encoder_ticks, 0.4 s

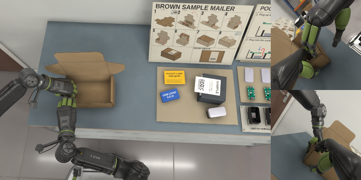R joints 20 6 -66 113 -37 -77 57, 424 79 74, 53 9 -84, 83 15 54, 60, tips 15 10 124, 21 86 125, 4 84 125, -13 84 121, -27 86 109. L joints 57 32 -65 81 89 -67 -52, 496 93 30, 0 3 -100, -2 100 3, 5, tips 15 -36 123, 21 -56 125, 5 -56 124, -12 -56 121, -27 -56 109. Torso joints 417. Base. Camera 214 -229 1014, 31 1 -95, 2 -100 0
2276,2114,1293,3333,1623,1172,2700,60,15,10,124,21,86,125,4,84,125,-13,84,121,-27,86,109,2702,2416,1305,2964,3063,1280,1457,5,15,-36,123,21,-56,125,5,-56,124,-12,-56,121,-27,-56,109,417,0,0,2048

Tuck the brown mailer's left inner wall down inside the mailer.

2286,2113,1319,3395,1676,1111,2632,50,15,10,124,21,66,124,4,84,125,-13,84,121,-27,86,109,2703,2416,1304,2968,3063,1280,1460,0,17,-52,118,21,-49,122,4,-53,122,-12,-54,120,-27,-56,109,417,0,0,2048
